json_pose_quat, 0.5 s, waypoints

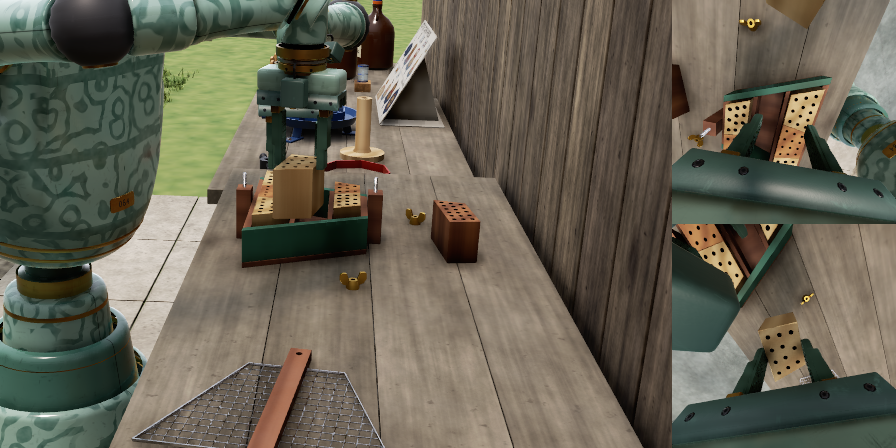R 502 -51 198, 1 1 -100, 98 19 1, 48. L 422 83 150, 0 -2 -100, -91 -42 1, 59. Base. Camera 1045 -1102 518, -40 86 -33, 90 43 4
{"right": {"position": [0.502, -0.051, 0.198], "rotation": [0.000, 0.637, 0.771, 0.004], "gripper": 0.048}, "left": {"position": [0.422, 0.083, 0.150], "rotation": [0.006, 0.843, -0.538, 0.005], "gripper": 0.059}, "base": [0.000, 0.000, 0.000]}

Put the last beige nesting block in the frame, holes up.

{"right": {"position": [0.491, -0.020, 0.197], "rotation": [0.000, 0.621, 0.784, 0.003], "gripper": 0.038}, "left": {"position": [0.546, 0.165, 0.147], "rotation": [0.004, 0.866, -0.500, 0.004], "gripper": 0.068}}
